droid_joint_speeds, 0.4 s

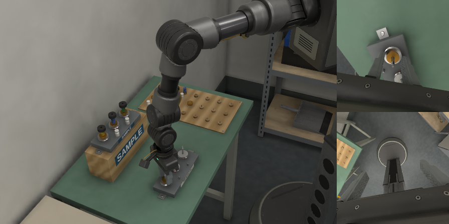R joints 132 15 -83 134 -70 40 -141, 306 -81 478, 0 0 -100, 0 -100 0, 110. L joints 46 101 -136 90 0 8 1, 11 708 44, 0 0 -100, 99 15 0, 34. Torso joints 896. Base. Camera -889 999 1125, 72 -26 -64, -37 -93 -5

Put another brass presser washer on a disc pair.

[0.00, 0.01, 0.00, 0.01, 0.00, 0.00, 0.00, 0.00, -0.16, 0.36, 0.55, 0.31, -0.42, -0.02, -0.17, 0.69, 0.000, 0.000, 0.000, 0.000]
